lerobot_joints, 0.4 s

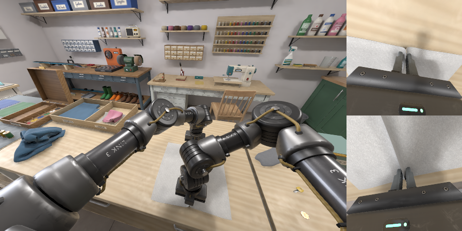R joints 96 -6 -112 117 -67 -5 33, 347 1 874, 0 0 -100, -3 -100 0, 11. L joints 94 -15 -131 44 -61 32 -26, 629 8 874, 0 0 -100, -3 -100 0, 11. Torso joints 738. Base. Camera 135 20 1452, 80 19 -57, 23 -97 0
{"right_j1.pos": 96.0, "right_j2.pos": -6.1, "right_j3.pos": -111.8, "right_j4.pos": 117.1, "right_j5.pos": -67.3, "right_j6.pos": -4.9, "right_j7.pos": 32.8, "right_grip.pos": 10, "left_j1.pos": 93.8, "left_j2.pos": -14.9, "left_j3.pos": -130.7, "left_j4.pos": 43.6, "left_j5.pos": -61.1, "left_j6.pos": 31.7, "left_j7.pos": -26.0, "left_grip.pos": 10, "t1.pos": 738.4, "forward.pos": 0.0, "left.pos": 0.0, "turn_left.pos": 0.0}

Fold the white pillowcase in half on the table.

{"right_j1.pos": 95.9, "right_j2.pos": -6.1, "right_j3.pos": -111.9, "right_j4.pos": 116.9, "right_j5.pos": -67.2, "right_j6.pos": -4.9, "right_j7.pos": 32.1, "right_grip.pos": 7, "left_j1.pos": 93.5, "left_j2.pos": -15.0, "left_j3.pos": -130.9, "left_j4.pos": 43.3, "left_j5.pos": -61.0, "left_j6.pos": 31.8, "left_j7.pos": -26.1, "left_grip.pos": 7, "t1.pos": 738.2, "forward.pos": 0.1, "left.pos": 0.0, "turn_left.pos": 0.0}
